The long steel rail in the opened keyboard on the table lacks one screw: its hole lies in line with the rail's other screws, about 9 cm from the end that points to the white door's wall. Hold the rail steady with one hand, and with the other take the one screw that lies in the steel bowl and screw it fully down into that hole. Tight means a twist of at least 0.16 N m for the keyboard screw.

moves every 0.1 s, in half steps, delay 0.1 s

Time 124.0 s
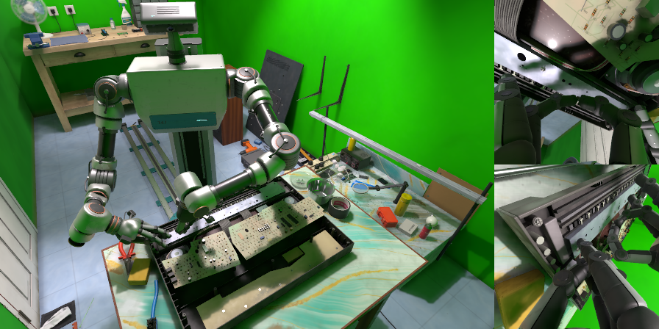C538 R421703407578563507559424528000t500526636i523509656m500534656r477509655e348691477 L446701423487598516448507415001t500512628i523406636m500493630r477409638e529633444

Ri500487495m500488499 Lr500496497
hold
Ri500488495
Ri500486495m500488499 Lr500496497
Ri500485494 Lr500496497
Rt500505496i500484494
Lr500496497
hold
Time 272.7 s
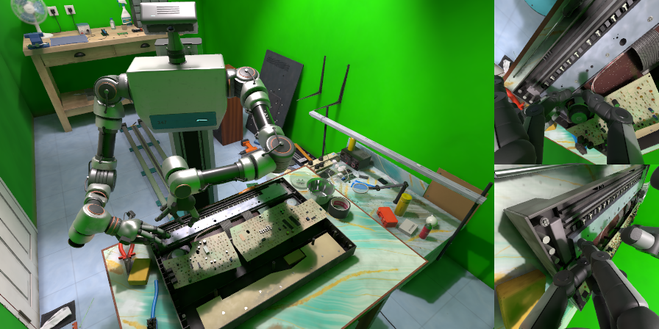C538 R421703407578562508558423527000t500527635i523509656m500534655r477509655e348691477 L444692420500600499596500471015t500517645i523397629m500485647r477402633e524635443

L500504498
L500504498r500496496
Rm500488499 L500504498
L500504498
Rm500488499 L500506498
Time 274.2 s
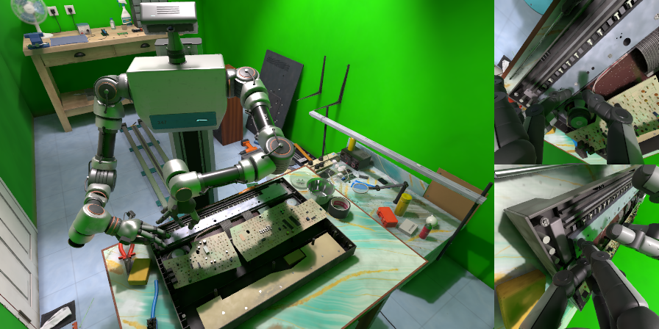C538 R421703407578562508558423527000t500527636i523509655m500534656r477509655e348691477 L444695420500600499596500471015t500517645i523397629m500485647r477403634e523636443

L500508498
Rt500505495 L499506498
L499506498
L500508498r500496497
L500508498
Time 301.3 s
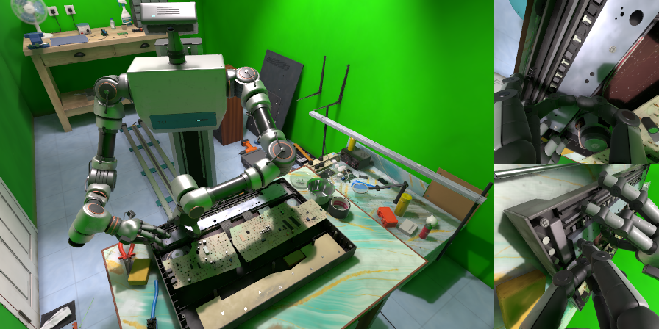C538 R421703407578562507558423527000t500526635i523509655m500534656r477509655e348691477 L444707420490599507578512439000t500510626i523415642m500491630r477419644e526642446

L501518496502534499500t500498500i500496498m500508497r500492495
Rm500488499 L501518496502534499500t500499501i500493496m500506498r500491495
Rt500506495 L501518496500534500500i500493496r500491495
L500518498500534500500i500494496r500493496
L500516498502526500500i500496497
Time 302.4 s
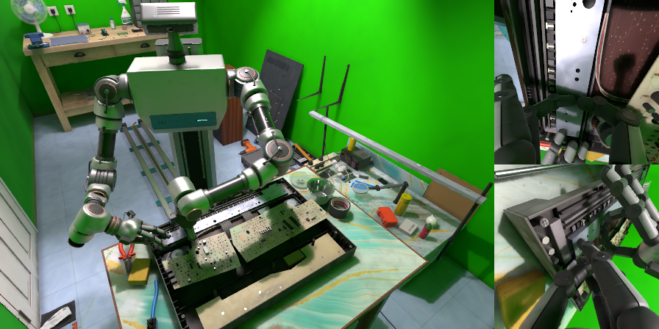C538 R421703407578562508558423527000t500527636i523509655m500534656r477509655e348691476 L444707419493599510552512415001t500509625i523404635m500491629r477404635e524640445

L500500498497500497500i500499499m500499500
L499494498493500496500t500502500m500498500
Ri500483495 L498488500493498496500t500503500m500497500
L498488500497496497500
L498490500498472500500i500495496m500497499r500499499
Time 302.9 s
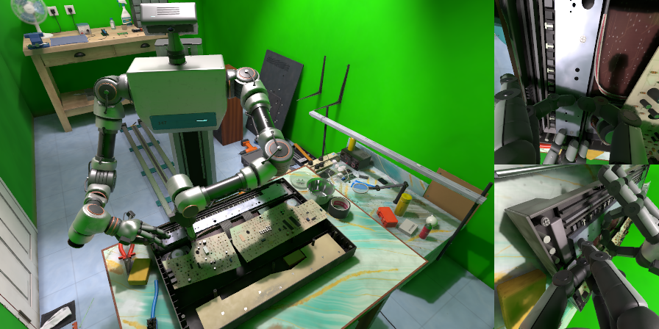C538 R421703407578562508558423527000t500526636i523510656m500534656r477509655e347691476 L444706419496600505552506415004t500511626i523407637m500490630r477405636e524639444

Ri500484495 L500498498500432500500t500503502i500496497m500497501r500495496
Ri500485495 L502502499502406500500t500503503i500496497r500494495
L500504498502400500500i500496497r500494495
Ri500484495 L498508500500422500500t500502502i500496496
Ri500482494m500488498 L498506500500462500500i500496496r500497498
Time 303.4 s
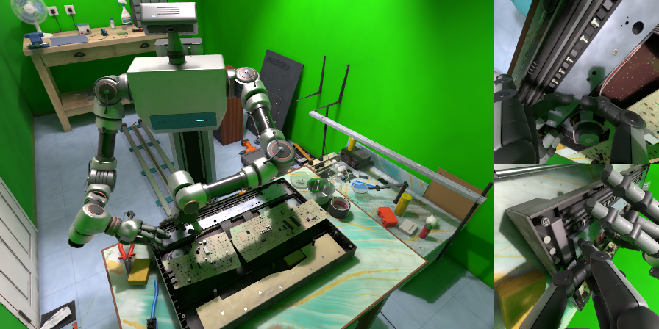C538 R421703407578562508558423527000t500526636i523510656m500534656r477509655e347691476 L444705419494600502595506469011t500515628i523403634m500486630r477400631e525642446

L500506500i500496497
Rt500506496
Rt500505496m500488499 L500502498
Li500496496r500498498
Li500496496r500498498
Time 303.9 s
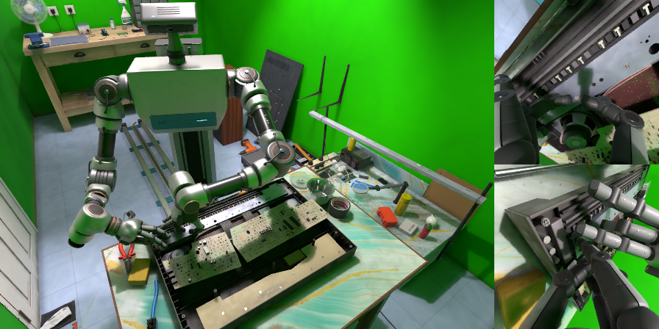C538 R421703407578562508558423527000t500527635i523510656m500534655r477509655e348691476 L444705419494600501597506478012t500516629i523401633m500486630r477399631e525642446

Rt500505495i500482493m500487500 L500504498
Ri500481493 L500506498
Rm500487500 L500506498
Rt500505495i500480493
hold
Rm500488499
Ri500479493 Lt500501501
Rm500488499
Rt500505496 Lt500502501
Rm500488499 Lt500496500m500505500r500498498
hold
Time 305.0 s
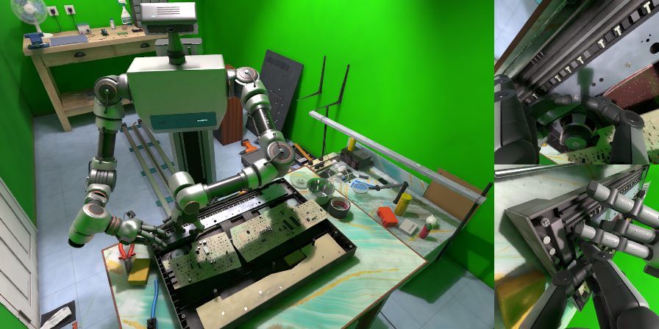C538 R421703407578562508558423527000t500526635i523510655m500534656r477509655e348691477 L444706419494600501597506478012t500516628i523401633m500486630r477399631e525643446

Rt500506496
Lt500496500m500505500
Lt500497501m500505500
Rt500505495i500479493 Lt500497501m500499500
Lt500501500m500501499
Rm500488500 Lt500495496i500497498m500511493r500499499
Rt500505495 Lt500489492i500501500m500521485r500502501
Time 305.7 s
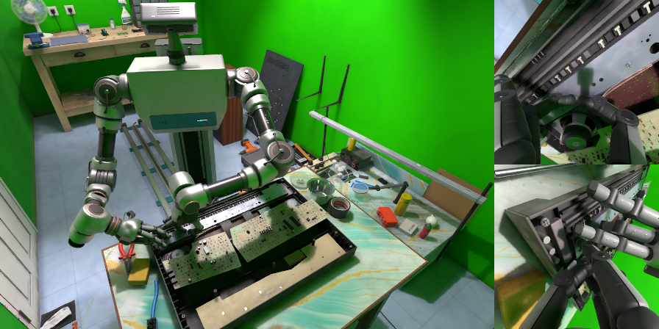C538 R421703407578562508558423527000t500527636i523509655m500534656r477509655e348691477 L444706419494600501597506478002t500510629i523401633m500491631r477400631e525643446

Lt500485488i500504503m500527478r500505504
Rm500488499 Li500506505m500527479r500506505
Lt500484488i500506505r500505503
Li500507505r500503502
Rm500488499 Lm500527478r500503502
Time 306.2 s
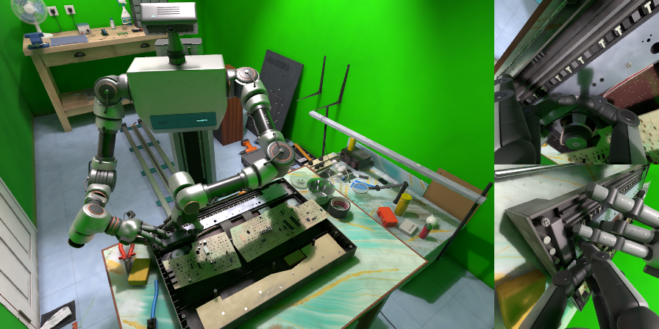C538 R421703407578562508558423527000t500526636i523510656m500534656r477509655e348691477 L444706419494600501597506478001t500510628i523405636m500492631r477408638e525643446

Li500504503r500506503
Rt500506496 Li500505503r500505503
Ri500478493
Rm500488498 Li500503502r500505502
Li500505503r500504502
Ri500479493m500488499
Rt500505495i500478492 Li500504502r500505502
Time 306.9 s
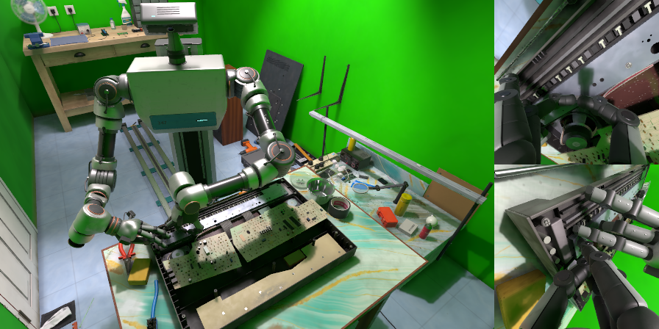C538 R421703407578562508558423527000t500527635i523509656m500535655r477509655e348691476 L444706419494600501597507478000t500510629i523411640m500492631r477419644e525643446

Rm500487500
Ri500479492m500487500 Lt500483488i500505503m500527478
Ri500480493 Li500507504
Ri500479492
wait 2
Lt500483487i500488492m500527477r500488493
Rm500487499 Li500484488r500483490
Rt500505496 Li500485488r500484490
Ri500479493 Li500488489r500485488
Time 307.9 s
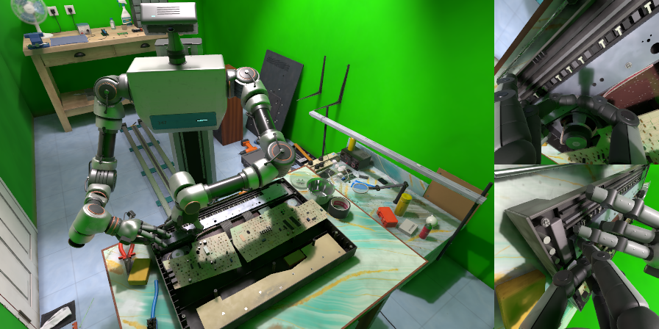C538 R421703407578562508558423527000t500527636i523509655m500535656r477509655e348691477 L444706419494600501597506478000t500510629i523402633m500492631r477408637e525643446

Rm500488498 Li500496496r500489491
Li500499500r500493494
Rm500488499 Li500502502
Rt500505495
hold
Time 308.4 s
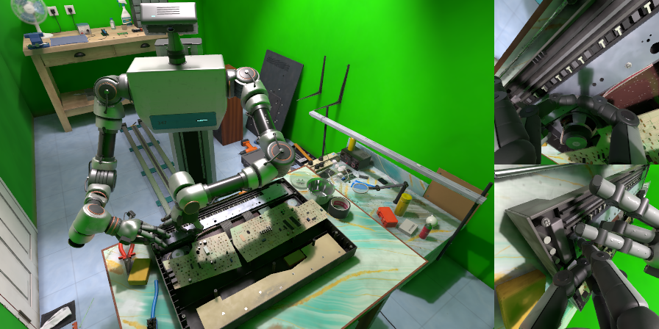C538 R421703407578562508558423527000t500527635i523510656m500534655r477509655e348691477 L444706419494600501597506478000t500510629i523397629m500492631r477397628e525643446

hold
Ri500478492 L500508498
L500512498
L502514499
L502518499
L502522499500502500500
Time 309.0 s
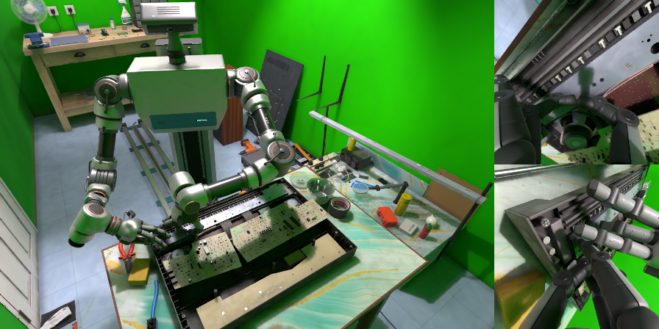C538 R421703407578562507558423527000t500527635i523509655m500534655r477509655e348691477 L444706419494600501597506478000t500510629i523400631m500492631r477396628e525643446

Rt500505496 L502524499500504500500
Lr500500501
hold
hold
L500522498502514499500
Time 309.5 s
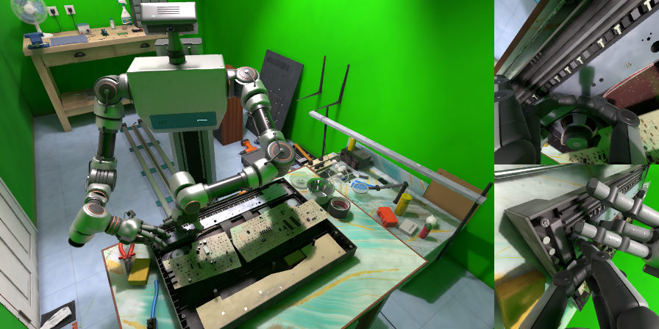C538 R421703407578562507558423527000t500527635i523509655m500534655r477509655e348691477 L444706419494600500597506476000t500510628i523400631m500492630r477396628e525643447

Rt500505495 L502522499502526499500
Rm500488500 L502522499500532500500
Ri500480493 L503522497500532500500
L501522496502532500500
L501522496502534499500
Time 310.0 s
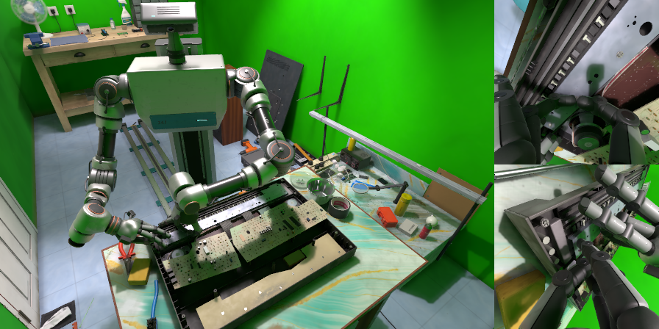C538 R421703407578562507558423527000t500526635i523509655m500534656r477509655e348691477 L444706420494600502588506453000t500510627i523400631m500492630r477397628e525642446

L503522497502534499500
Rm500488499 L503522497500534500500
L503522497500534500500
L502522499502534500500
L503522497502534499500
